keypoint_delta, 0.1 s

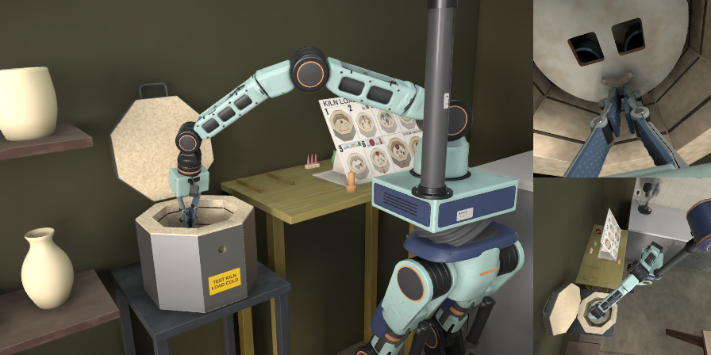R -250 493 1247, -14 96 24, -84 1 -54, 7. Base. Camera 1370, -1 28 96, 100 5 0

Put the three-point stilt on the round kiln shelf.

R500502500511499507488499493 B500500500
